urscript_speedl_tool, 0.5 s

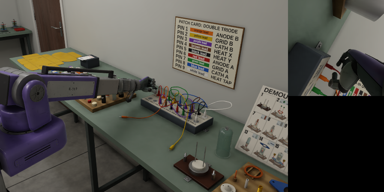R 86 629 1396, 96 27 -6, 6 2 100, 7, tips 18 29 104, 18 67 105, 6 35 85, -8 31 77, -18 32 68. Base. Camera 708, 0 43 90, 100 -1 0

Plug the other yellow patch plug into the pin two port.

speedl(in_tool([-0.067, -0.150, -0.043, -0.16, 0.34, -0.45]), a=5)
rq_move(234)
set_thumb([0.000, 0.000, 0.000])
set_index([0.000, 0.000, 0.000])
set_middle([0.000, 0.001, 0.003])
set_ring([0.000, 0.000, 0.000])
set_little([0.000, -0.001, 0.004])
set_base([0.000, 0.000, 0.000])
